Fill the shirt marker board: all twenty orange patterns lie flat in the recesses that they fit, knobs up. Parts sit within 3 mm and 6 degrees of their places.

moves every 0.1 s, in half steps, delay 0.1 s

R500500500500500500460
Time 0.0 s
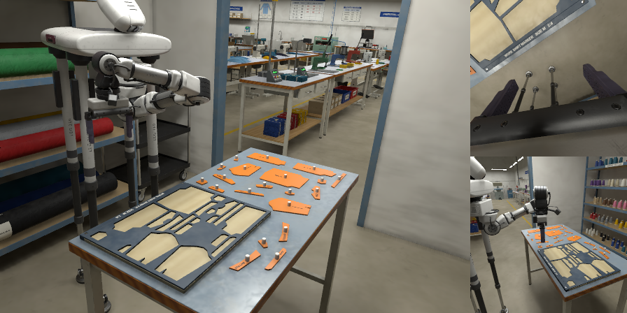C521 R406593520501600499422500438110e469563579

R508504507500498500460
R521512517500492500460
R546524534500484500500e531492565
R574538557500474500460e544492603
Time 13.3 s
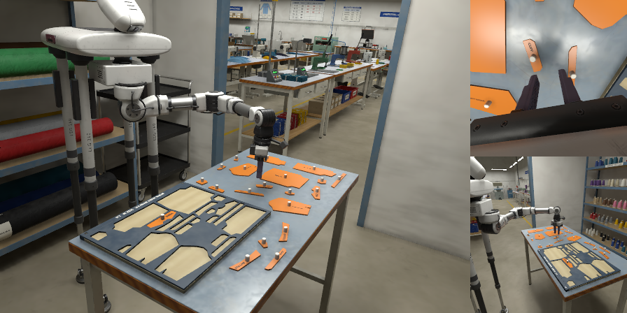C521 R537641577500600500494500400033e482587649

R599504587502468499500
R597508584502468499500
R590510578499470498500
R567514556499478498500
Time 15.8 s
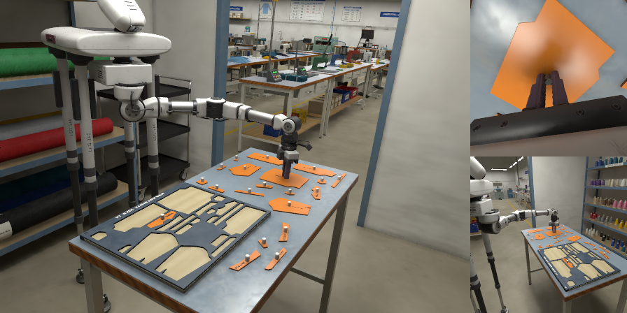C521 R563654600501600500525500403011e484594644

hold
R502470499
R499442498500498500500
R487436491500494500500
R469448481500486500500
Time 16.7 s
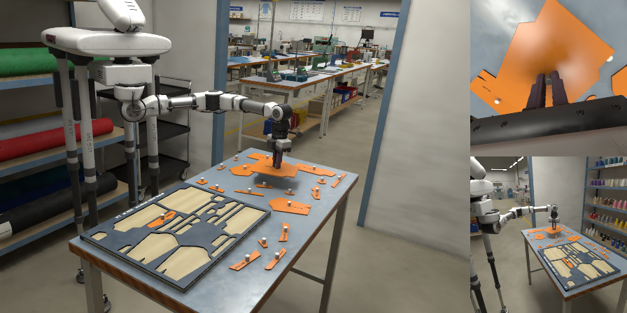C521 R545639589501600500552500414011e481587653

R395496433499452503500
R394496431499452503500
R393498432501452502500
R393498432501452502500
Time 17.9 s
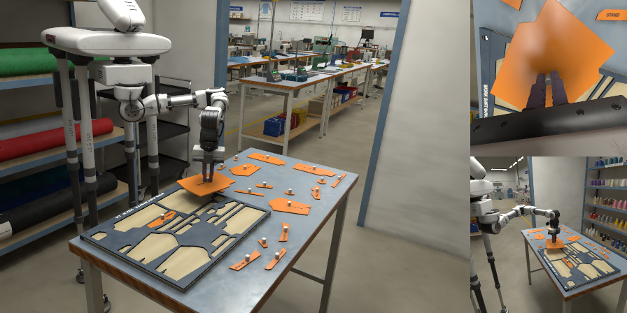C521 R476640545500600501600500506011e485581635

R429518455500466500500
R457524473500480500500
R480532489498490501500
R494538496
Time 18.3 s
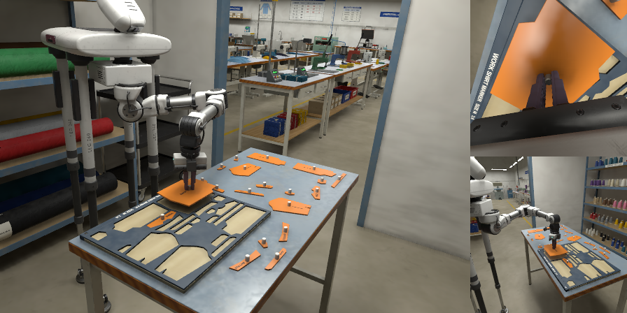C521 R466645538499600501597501524011e486582626

R500530500500500500500
R500516500
hold
hold
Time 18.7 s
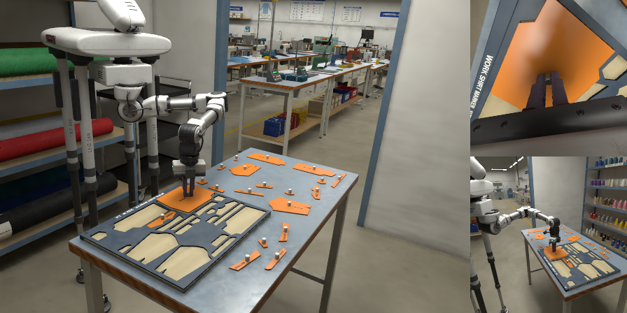C521 R466650538499600501597501524011e486584626

hold
R501500502
R499502503
R499504503
hold
R500506500
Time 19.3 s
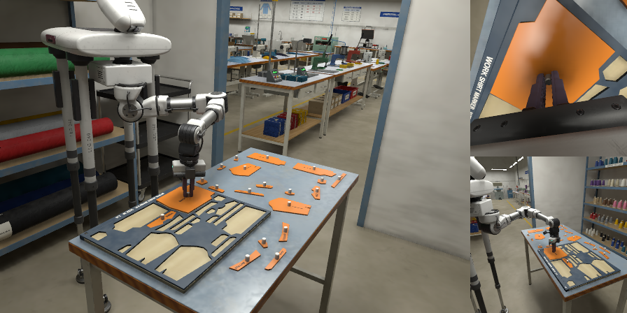C521 R465650539499600501597500524011e486584626

R500510500
R500508500
hold
hold
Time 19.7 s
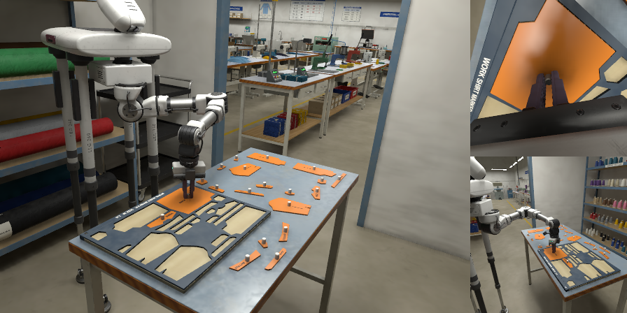C521 R466651539500600500597500524011e486585626

R500502500501500502523
hold
hold
hold
hold
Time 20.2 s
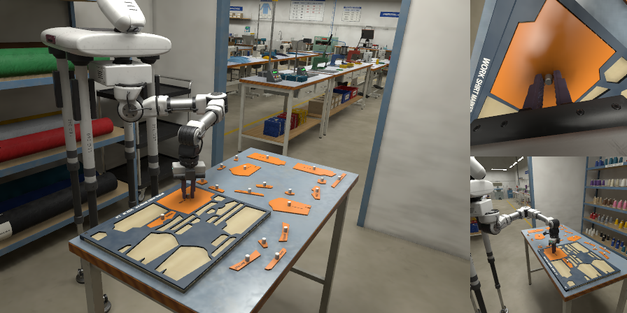C521 R466652539500600500597500524032e486585626

hold
hold
hold
R500472500
R502448504
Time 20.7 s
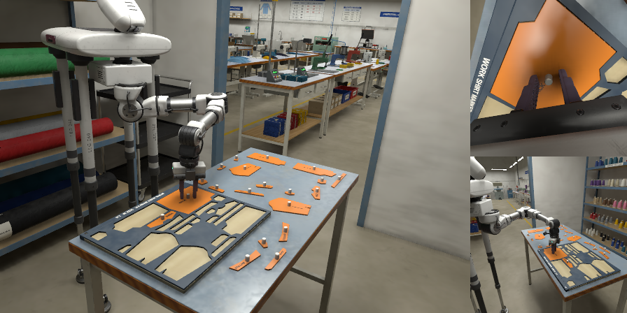C521 R466650539499600501597501524034e486584626

R511450515
R522468530500502500500
R543482557
R559488583500502500500
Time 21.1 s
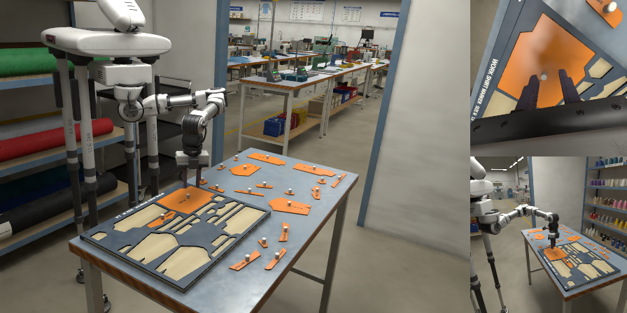C521 R471642546500600501597500523034e485580635

R569492599500504500500
R572496601500504500500e472508605
R574500601500504500500e468516600
R574502601
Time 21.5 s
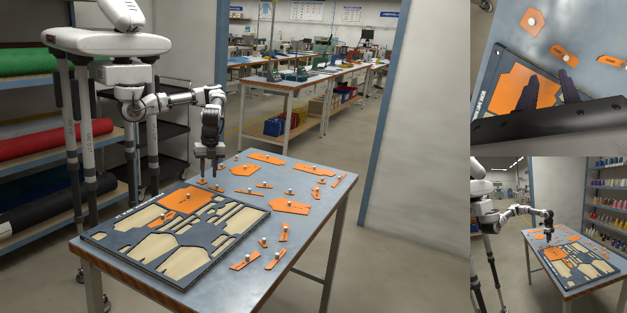C521 R486641568499600500598500520034e479582658

R574502601500502500500
R574500601500504500500
R573500603
R573500603502504499500
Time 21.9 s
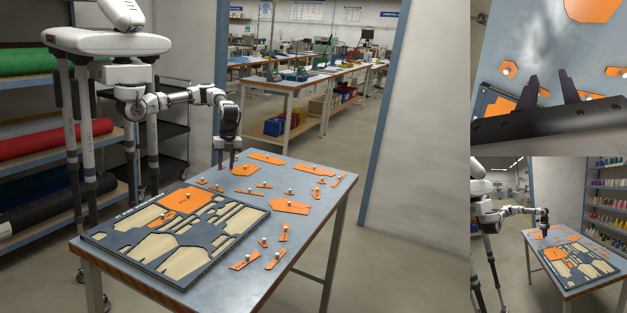C521 R502641590499600500598501518034e470583674

R574500601
R574502601499504498500
R573502603
R573502603502502499500
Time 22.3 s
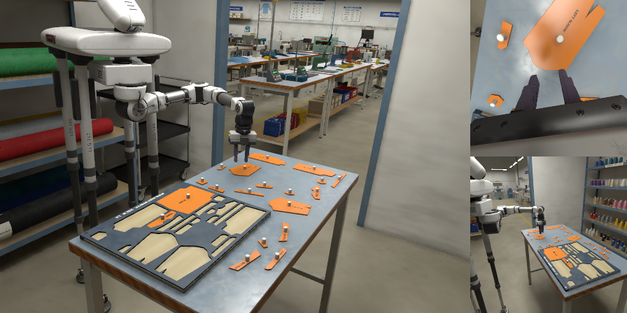C521 R520641615500600500599501515034e462584684

R572502601502504499500
R574502601
R575502602500504500500
R572504601
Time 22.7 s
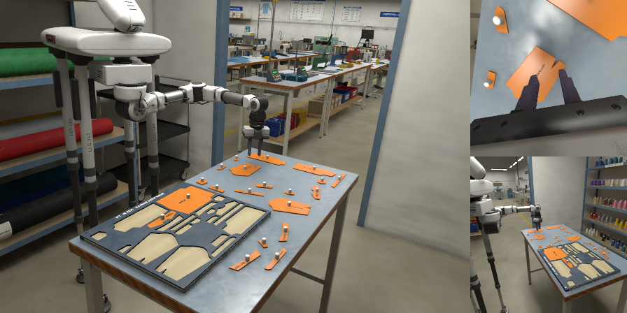C521 R534641635499600500599501512034e460585686

R570506598501504497500
R567508590
R550512567502502499500
R531516541
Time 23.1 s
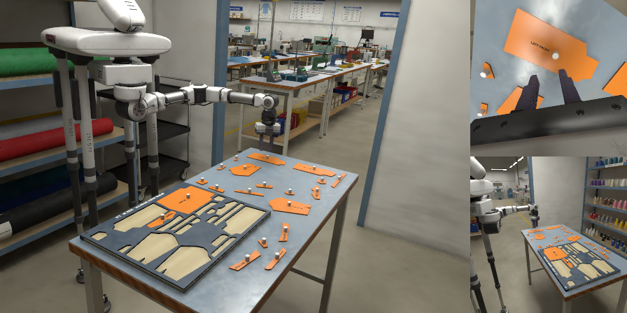C521 R548642654499600500599501510034e463587684

R515512518
hold
hold
hold
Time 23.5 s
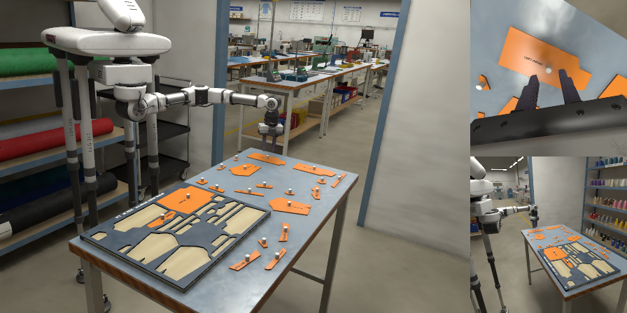C521 R549644656500600500599500510034e463588683

R500526500501500497500
R498550501
R498548501
R500532500
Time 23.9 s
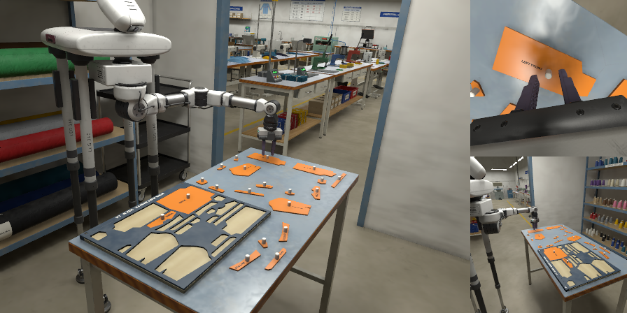C521 R549652657501600500599499510034e463591684

R500516500
hold
hold
R500500500500502500466
hold
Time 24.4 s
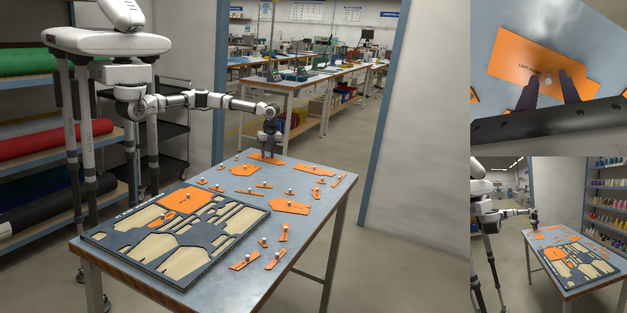C521 R549654657501600501599499510034e463592684

hold
hold
hold
hold
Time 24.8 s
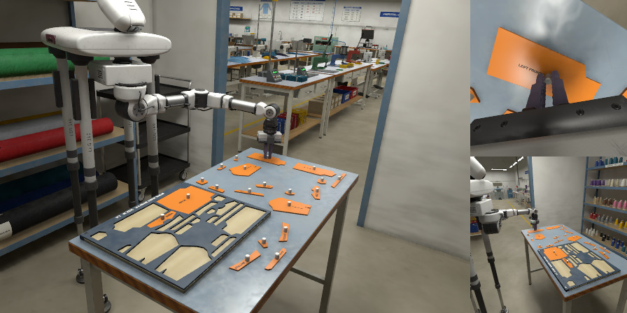C521 R549654657501600501600499509011e463592684

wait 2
R500470500e500490500
R499442498e498478501
R490438487500502500500
R476450471500508500500
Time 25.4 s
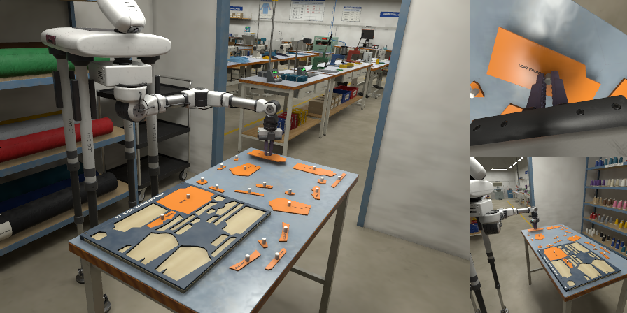C521 R549646656501600500600499509011e462588684

R456464441500518500500
R435474413500526500500
R424486400500530500500
R420492396499530503500
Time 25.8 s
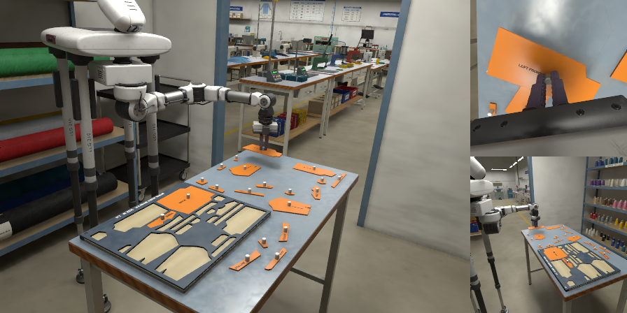C521 R538639642502600501600498494011e459585687

R419496394499530503500
R419498394498532501500
R419500394498532501500
R419500394499532503500e524506476
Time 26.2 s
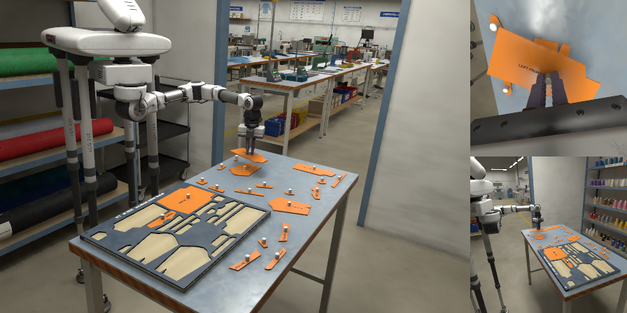C521 R520638619502600501596499471011e460583686

R419500394501532502500
R419500394500530500500
R420498396498530501500
R418498396499532503500
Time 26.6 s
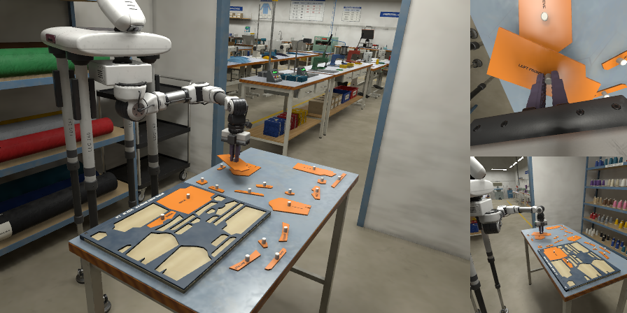C521 R503639596501600501586499450011e468583677

R420500396499532503500
R420500396500530500500
R420498396500530500500
R420498396498530501500
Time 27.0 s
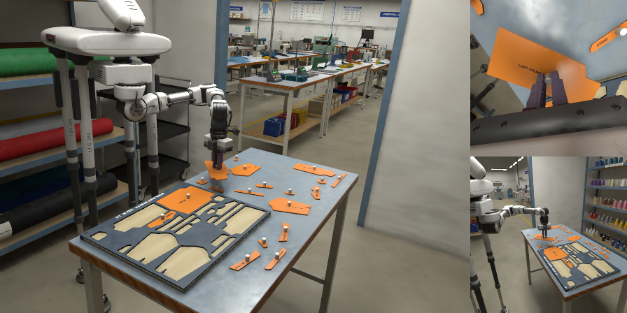C521 R483639570501600501570500429011e478582660

R421500397498530501500
R421500397500532500500
R420500396500532500500
R420500396500530500500
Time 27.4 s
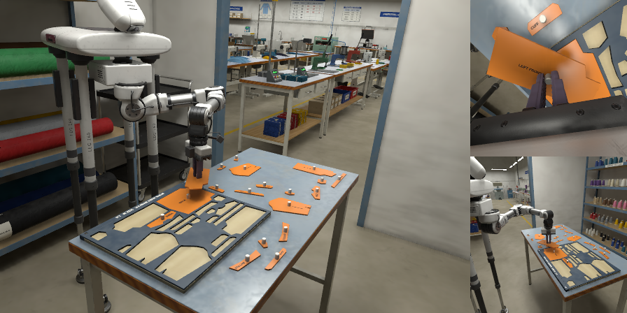C521 R468639550501600501554500416011e485581635

R419500398498530501500e506506377
R421500397498530501500e496510375
R421502397500532500500
R421506397500532500500
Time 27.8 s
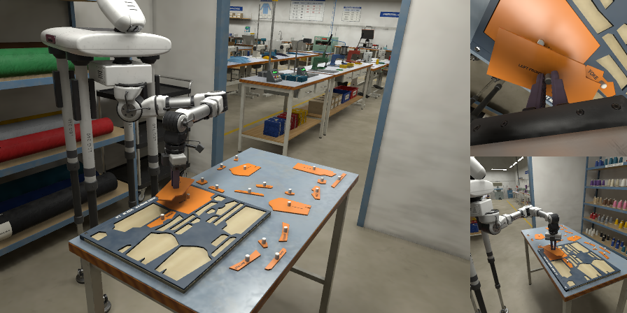C521 R450639527501600501533500406011e484581607

R422508399498530501500
R428510408498526501500
R447518432498520501500
R470526457500514500500
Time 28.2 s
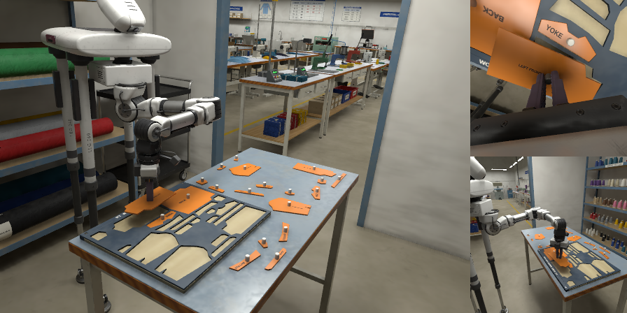C521 R434641506500600501512501401011e477583584

R486532480
R498536495
R501530502
R501516502
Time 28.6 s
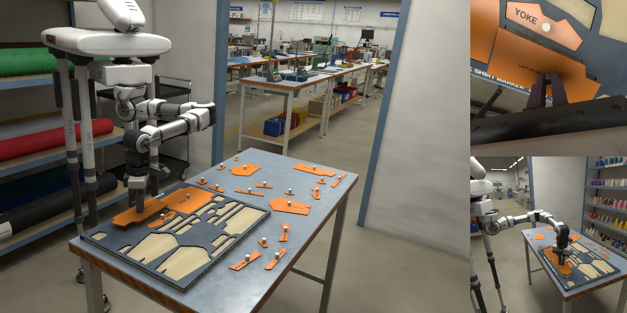C521 R431648502501600501508501400011e475587581

R500506500
hold
hold
hold
R502500499
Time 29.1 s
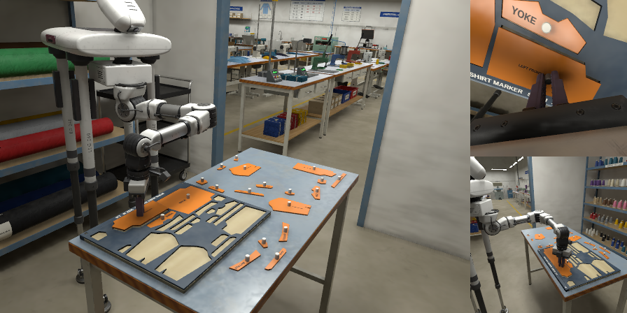C521 R431649502501600501508501400011e475587581

R504502498
hold
R500504500
R500508500
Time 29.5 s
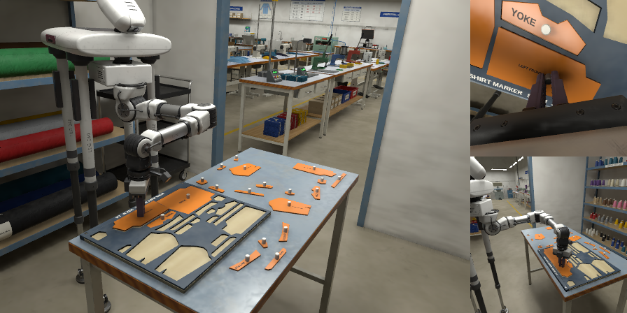C521 R432650502501600501508501400011e475587581

R500510500
R500506500
R500502500
R500502500500500500500
hold
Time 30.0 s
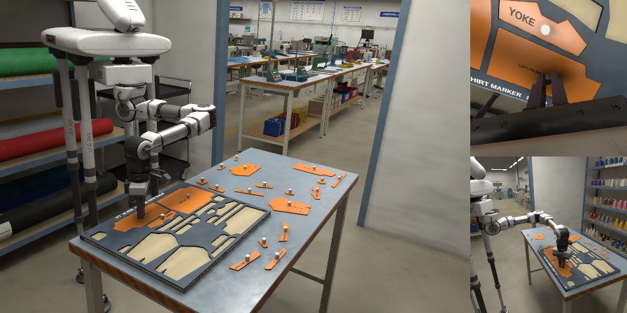C521 R432651502501600500508500400011e476588581

R500502500500500500523
hold
hold
hold
hold
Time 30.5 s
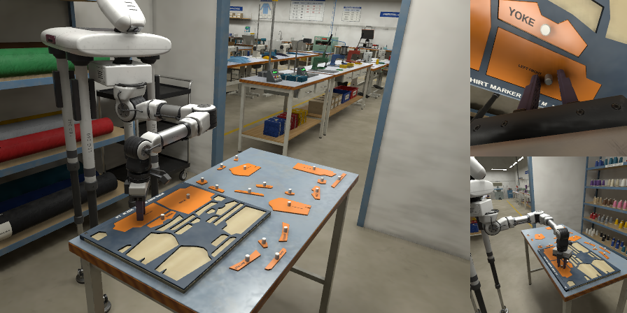C521 R432652502501600500508500400034e476588581

hold
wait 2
R500472500
R503450503
R512452512500496500500
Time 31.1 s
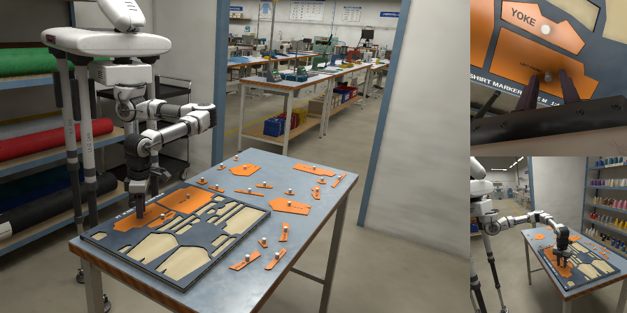C521 R432646502501600500508500400034e476585581

R525468526500488500500
R547482551500478500500
R568488573500468500500
R580492585500464500500
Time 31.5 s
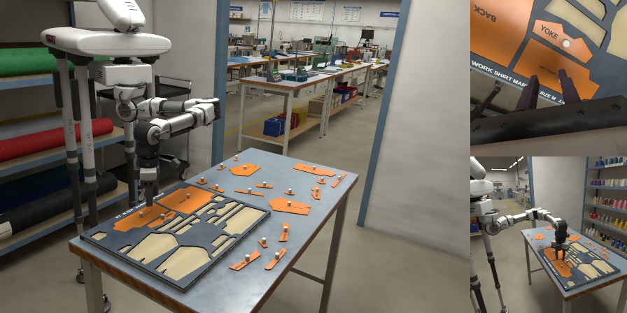C521 R442641513501600500524499403034e481582594

R581496588501462502500e528500610
R581498588501462502500e520502614
R582500590502462499500e512502609
R582500590502462499500
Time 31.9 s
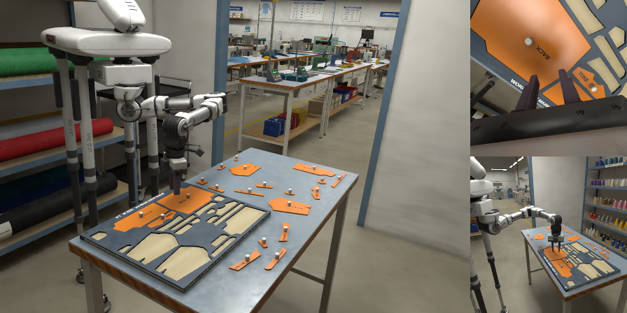C521 R460641533500600500550500414034e486582619

R581500588500460500500
R583502588500460500500
R583502588500462500500
R581504587502464499500
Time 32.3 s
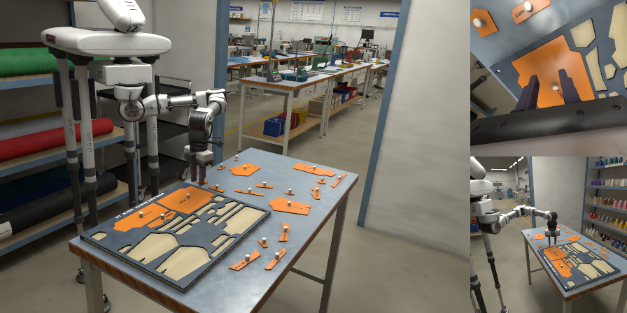C521 R480641555500600499576499435034e483582643

R575508583503466501500
R556512560501474502500
R534516537500484500500
R516510517501492497500
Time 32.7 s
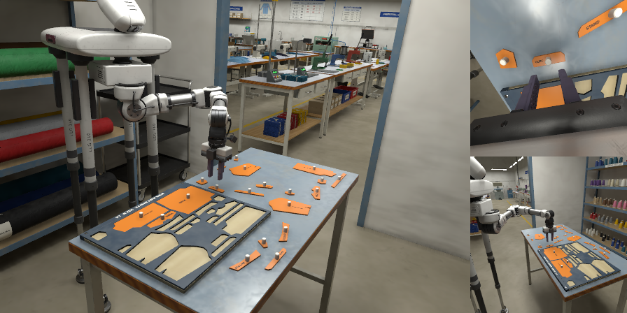C521 R490643566500600500585500448034e480583656

R504504505
hold
hold
R500528500
R501556502
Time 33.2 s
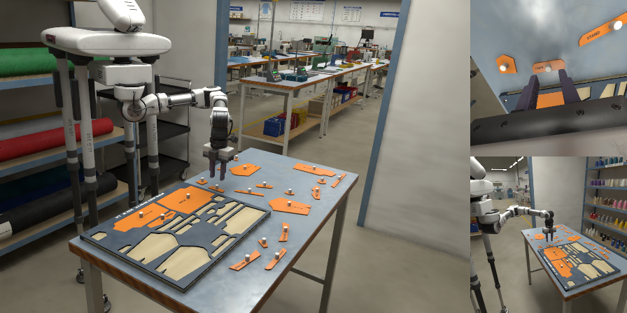C521 R491644566501600500586500449034e480584656

R501554502
R500534500
R500516500
hold
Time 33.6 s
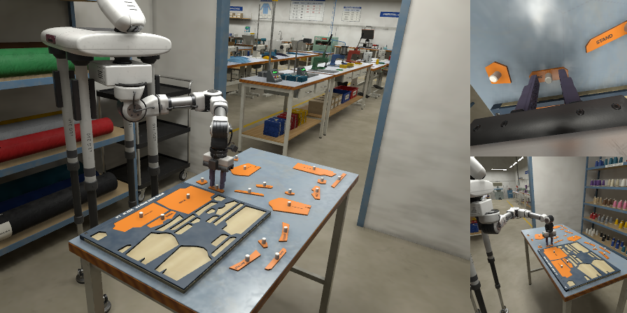C521 R491654567500600500586500449034e480588656

R500500500
R498500501500500500466
hold
R500500500
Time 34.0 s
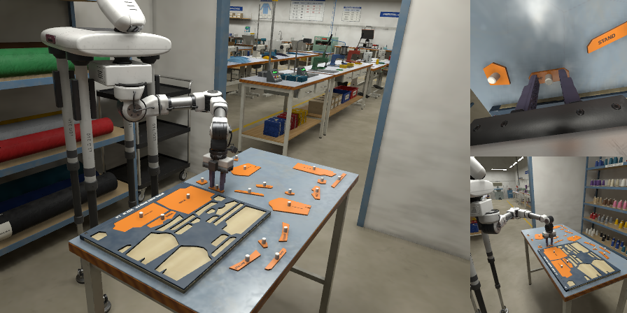C521 R491655567500600500586500449034e480588656

hold
hold
hold
hold
